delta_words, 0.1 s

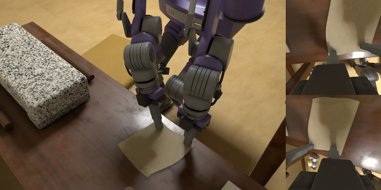R 51 639 500, 25 94 -25, -67 35 66, 0. L 134 642 442, 0 100 0, -71 0 71, 0. Camera 657, 0 71 70, 100 0 0

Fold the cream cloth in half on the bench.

R left 1 down 4 tipaway 0 L right 5 up 4 near 3 tipaway 0
